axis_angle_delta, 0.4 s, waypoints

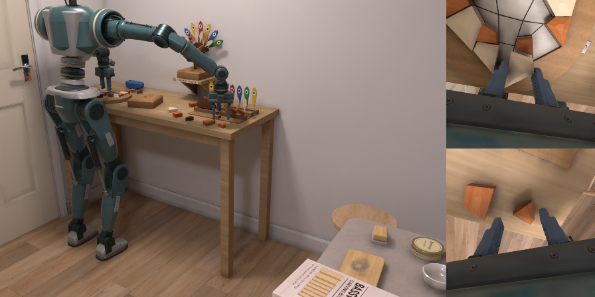R 213 -745 49, -1 0 -100, 53 -85 0, 56. L 249 74 70, 0 0 -100, 1 -100 0, 37. Base. Camera -1414 -1844 643, 78 52 -36, 56 -83 0

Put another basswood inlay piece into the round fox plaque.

right position: -0.1 -0.1 -0.1; rotation: 0.31 0.02 -0.95 0.2
left position: -0.1 -0.1 -0.2; gripper: 3.4
